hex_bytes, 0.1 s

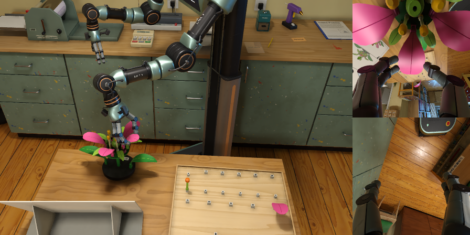R -418 868 1624, 0 100 0, 44 0 -90, 126, tips 0 -75 146, 12 74 147, -12 74 147. L -176 885 992, 36 90 -23, 50 2 87, 51, tips 0 34 145, 12 -34 146, -12 -33 147. Base. Camera 1111, 0 62 78, 100 0 0

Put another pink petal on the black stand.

8008008008008008000008008008008008008008008008008037FD80F8047E37FEB75800800800800800800800800800800800800
